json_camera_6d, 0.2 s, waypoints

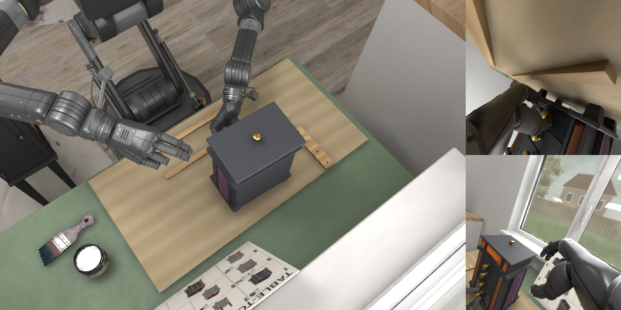R -125 -10 888, 60 33 73, 71 20 -67, 60, tips 15 9 125, 24 84 125, 7 84 126, -10 40 66, -22 39 59. L 11 -11 1155, 35 84 -42, 77 -51 -39, 13, tips 14 -32 125, 24 -60 126, 6 -60 126, -10 -40 66, -21 -39 59. Base. Camera 1887, 1 -43 -90
{"right": {"position": [-0.125, -0.010, 0.888], "rotation": [0.364, -0.924, 0.116, 0.713, 0.195, -0.674], "gripper": 0.060, "thumb": [0.015, 0.009, 0.125], "index": [0.024, 0.084, 0.125], "middle": [0.007, 0.084, 0.126], "ring": [-0.010, 0.040, 0.066], "little": [-0.022, 0.039, 0.059]}, "left": {"position": [0.011, -0.011, 1.155], "rotation": [0.537, 0.183, 0.824, 0.767, -0.513, -0.386], "gripper": 0.013, "thumb": [0.014, -0.032, 0.125], "index": [0.024, -0.060, 0.126], "middle": [0.006, -0.060, 0.126], "ring": [-0.010, -0.040, 0.066], "little": [-0.021, -0.039, 0.059]}, "base": [0.000, 0.000, 0.000]}

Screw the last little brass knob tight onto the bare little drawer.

{"right": {"position": [-0.125, -0.011, 0.887], "rotation": [0.363, -0.924, 0.117, 0.711, 0.194, -0.676], "gripper": 0.060, "thumb": [0.014, 0.009, 0.125], "index": [0.024, 0.085, 0.125], "middle": [0.007, 0.084, 0.126], "ring": [-0.010, 0.040, 0.066], "little": [-0.021, 0.039, 0.059]}, "left": {"position": [0.010, -0.011, 1.155], "rotation": [0.537, 0.182, 0.824, 0.767, -0.513, -0.386], "gripper": 0.000, "thumb": [0.016, -0.042, 0.121], "index": [0.023, -0.054, 0.124], "middle": [0.006, -0.056, 0.123], "ring": [-0.010, -0.041, 0.065], "little": [-0.021, -0.040, 0.058]}, "base": [0.000, 0.000, 0.000]}
